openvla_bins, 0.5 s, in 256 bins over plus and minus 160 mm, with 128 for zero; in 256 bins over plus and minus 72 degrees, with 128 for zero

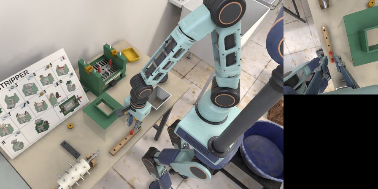R -37 136 1014, -13 59 80, -75 -58 31, 26. Base. Camera 1749, 13 -59 -80

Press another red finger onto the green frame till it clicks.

123 149 155 128 128 128 48 128 128 128
